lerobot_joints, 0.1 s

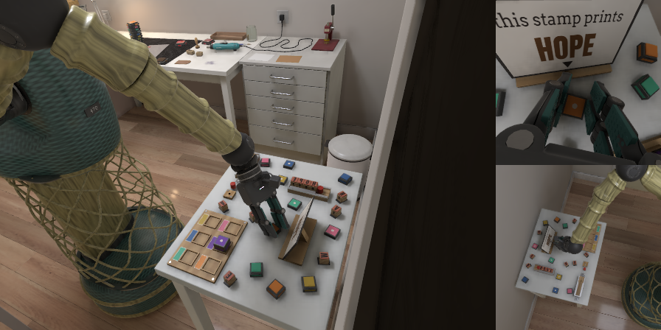R joints 121 8 28 103 75 46 127, 822 -111 792, 48 -28 -83, -50 -87 1, 31. Torso joints 585. Base. Camera 991 -582 1427, -33 70 -64, 93 35 -10
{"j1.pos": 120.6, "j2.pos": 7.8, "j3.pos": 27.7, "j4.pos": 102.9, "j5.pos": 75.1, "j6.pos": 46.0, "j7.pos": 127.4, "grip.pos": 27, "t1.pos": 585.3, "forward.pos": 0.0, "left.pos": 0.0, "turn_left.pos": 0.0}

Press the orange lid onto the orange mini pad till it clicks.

{"j1.pos": 121.2, "j2.pos": 8.0, "j3.pos": 27.9, "j4.pos": 103.1, "j5.pos": 75.6, "j6.pos": 46.1, "j7.pos": 126.9, "grip.pos": 17, "t1.pos": 585.4, "forward.pos": 0.2, "left.pos": 0.0, "turn_left.pos": 0.0}
